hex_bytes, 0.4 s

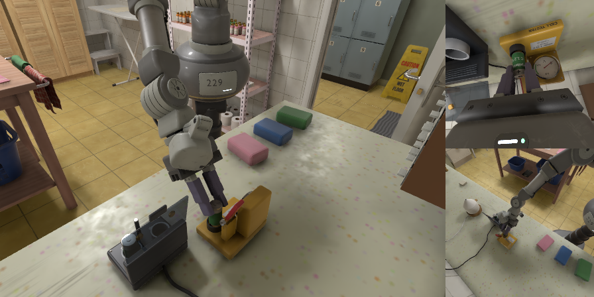R -6 384 349, 43 76 -48, 74 0 67, 24. Camera 462, 2 58 81, 100 -3 0

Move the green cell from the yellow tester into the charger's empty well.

77C75563688F8008A5FF9
